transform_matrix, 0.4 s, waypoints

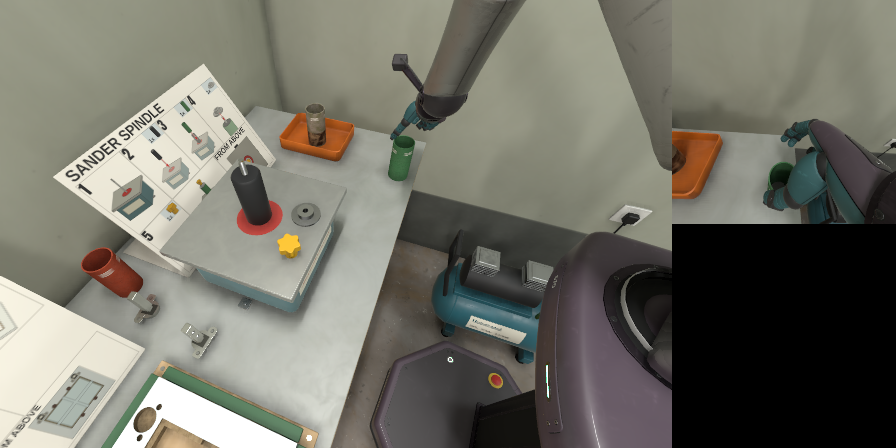R 451 -436 156, 46 -11 -88, -22 -97 0, 76, tips 15 1 124, 24 92 125, 7 92 125, -10 41 66, -21 39 60. Base. Camera 316 226 617, 27 -54 -80, -90 -43 -1
matrix: 0.857 -0.225 0.463 0.451 -0.197 -0.974 -0.108 -0.436 0.476 0.001 -0.880 0.156; gripper: 0.076; thumb: 0.015 0.001 0.124; index: 0.024 0.092 0.125; middle: 0.007 0.092 0.125; ring: -0.010 0.041 0.066; little: -0.021 0.039 0.060
base: 0.000 0.000 0.000

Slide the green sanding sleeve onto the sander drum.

matrix: 0.855 -0.238 0.460 0.434 -0.210 -0.971 -0.111 -0.435 0.474 -0.002 -0.881 0.156; middle: 0.007 0.093 0.125
